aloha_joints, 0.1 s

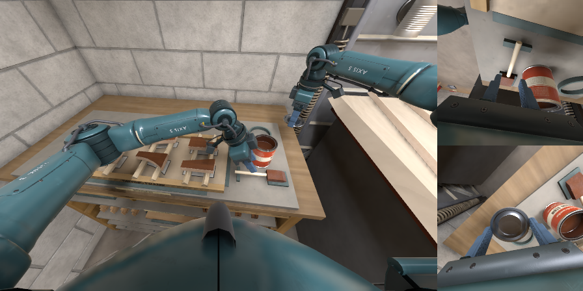R joints 99 39 -101 66 -82 88 -30, 580 -295 149, 1 0 -100, -83 56 0, 79. L joints 73 13 -80 96 -97 69 162, 403 -112 95, -6 -49 -87, 99 -12 0, 38. Torso joints 354. Base. Head 0 46. Camera 110 0 483, 69 0 -72, 0 -100 0
[1.268, 0.230, -1.390, 1.669, -1.697, 1.207, 2.822, 0.35, 1.725, 0.682, -1.757, 1.152, -1.428, 1.534, -0.521, 0.72, 0.354, 0.000, 0.000, 0.000, 0.000, 0.803]

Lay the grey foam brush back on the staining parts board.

[1.341, 0.284, -1.335, 1.730, -1.620, 1.296, 2.845, 0.71, 1.752, 0.707, -1.740, 1.352, -1.428, 1.546, -0.493, 0.63, 0.354, 0.000, 0.000, 0.000, 0.001, 0.801]
